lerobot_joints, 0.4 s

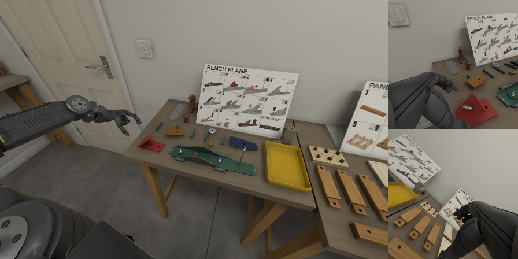R joints 125 114 -115 129 -103 43 -172, 431 -399 1042, 42 9 -91, 89 19 42, 81, tips 13 -10 103, 18 89 104, 3 90 105, -11 90 102, -24 88 86. L joints 96 103 -106 95 126 -43 -5, 428 491 954, 11 -56 -82, -98 -18 0, 66, tips 13 0 104, 20 -79 105, 5 -79 105, -8 -34 56, -18 -33 50. Torso joints 699. Base. Camera 125 40 1376, 66 35 -67, 47 -88 0
{"right_j1.pos": 125.2, "right_j2.pos": 114.0, "right_j3.pos": -115.0, "right_j4.pos": 128.9, "right_j5.pos": -103.0, "right_j6.pos": 42.6, "right_j7.pos": -172.3, "right_grip.pos": 100, "right_thumb_x.pos": 12.6, "right_thumb_y.pos": -10.4, "right_thumb_z.pos": 103.3, "right_index_x.pos": 17.7, "right_index_y.pos": 89.0, "right_index_z.pos": 104.3, "right_middle_x.pos": 3.3, "right_middle_y.pos": 89.6, "right_middle_z.pos": 105.3, "right_ring_x.pos": -10.5, "right_ring_y.pos": 89.9, "right_ring_z.pos": 102.2, "right_little_x.pos": -23.6, "right_little_y.pos": 87.9, "right_little_z.pos": 85.7, "left_j1.pos": 96.0, "left_j2.pos": 102.7, "left_j3.pos": -106.4, "left_j4.pos": 95.1, "left_j5.pos": 125.8, "left_j6.pos": -42.6, "left_j7.pos": -4.7, "left_grip.pos": 82, "left_thumb_x.pos": 12.7, "left_thumb_y.pos": -0.2, "left_thumb_z.pos": 104.1, "left_index_x.pos": 19.8, "left_index_y.pos": -78.5, "left_index_z.pos": 105.5, "left_middle_x.pos": 5.3, "left_middle_y.pos": -78.9, "left_middle_z.pos": 105.2, "left_ring_x.pos": -8.4, "left_ring_y.pos": -33.5, "left_ring_z.pos": 56.0, "left_little_x.pos": -18.2, "left_little_y.pos": -32.7, "left_little_z.pos": 50.4, "t1.pos": 699.0, "forward.pos": 0.0, "left.pos": 0.0, "turn_left.pos": 0.0}

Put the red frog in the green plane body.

{"right_j1.pos": 125.2, "right_j2.pos": 114.0, "right_j3.pos": -114.9, "right_j4.pos": 128.9, "right_j5.pos": -103.0, "right_j6.pos": 42.7, "right_j7.pos": -172.2, "right_grip.pos": 100, "right_thumb_x.pos": 12.5, "right_thumb_y.pos": -10.3, "right_thumb_z.pos": 103.3, "right_index_x.pos": 17.8, "right_index_y.pos": 89.0, "right_index_z.pos": 104.3, "right_middle_x.pos": 3.3, "right_middle_y.pos": 89.6, "right_middle_z.pos": 105.3, "right_ring_x.pos": -10.6, "right_ring_y.pos": 89.9, "right_ring_z.pos": 102.2, "right_little_x.pos": -23.6, "right_little_y.pos": 87.8, "right_little_z.pos": 85.8, "left_j1.pos": 95.0, "left_j2.pos": 101.4, "left_j3.pos": -107.9, "left_j4.pos": 96.4, "left_j5.pos": 125.4, "left_j6.pos": -39.1, "left_j7.pos": -3.8, "left_grip.pos": 82, "left_thumb_x.pos": 12.8, "left_thumb_y.pos": 0.1, "left_thumb_z.pos": 104.0, "left_index_x.pos": 19.8, "left_index_y.pos": -78.6, "left_index_z.pos": 105.0, "left_middle_x.pos": 5.3, "left_middle_y.pos": -78.1, "left_middle_z.pos": 105.3, "left_ring_x.pos": -8.4, "left_ring_y.pos": -33.6, "left_ring_z.pos": 56.0, "left_little_x.pos": -17.8, "left_little_y.pos": -32.7, "left_little_z.pos": 50.3, "t1.pos": 698.9, "forward.pos": 0.0, "left.pos": 0.0, "turn_left.pos": 0.0}
